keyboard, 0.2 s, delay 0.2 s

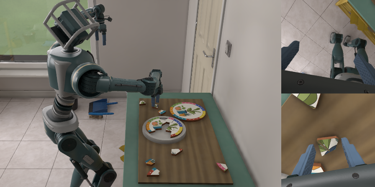R 111 987 1747, 1 100 0, 50 0 87, 52. L -259 634 1956, 1 100 -1, 50 -1 -87, 110. Base. Camera 1033, 1 47 89, 100 -1 0

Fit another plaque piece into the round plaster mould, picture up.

R> f3 x3
